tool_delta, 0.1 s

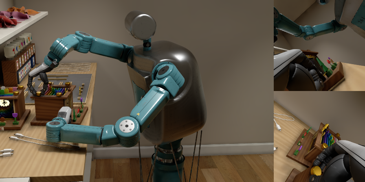R -426 484 1538, 0 100 0, -99 0 17, 20, tips 15 30 124, 24 65 125, 6 66 125. L -296 610 1515, 0 64 77, 0 77 -64, 0, tips 21 -44 81, 17 -51 125, 6 -44 75. Base. Camera 638, 0 30 96, 100 -1 0

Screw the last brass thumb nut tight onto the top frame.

R499500500500500443501t500499500i500501500m500500500 L500502501499500500500t500500500i500500499m500500500 B500500500
